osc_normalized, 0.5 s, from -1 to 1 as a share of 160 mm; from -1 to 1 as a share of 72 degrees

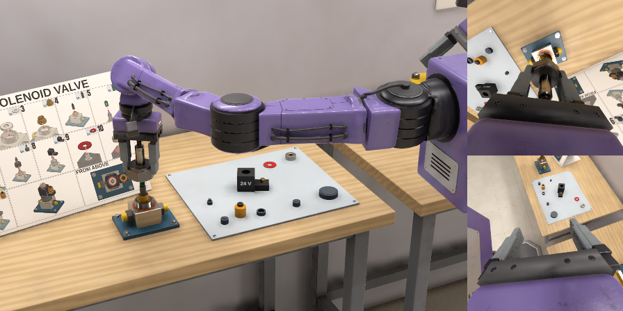R 305 29 1173, 19 72 -67, 98 -13 14, 94. L 447 650 988, 0 0 -100, 47 88 0, 51. Base. Camera -1035 912 1782, 85 -27 -46, -31 -95 -2

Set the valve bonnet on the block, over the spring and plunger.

[0.000, 0.000, 0.000, 0.000, 0.000, 0.000, -1.00, 0.001, -0.005, -0.104, 0.000, 0.000, 0.000, 0.04, 0.000, 0.000, 0.000]
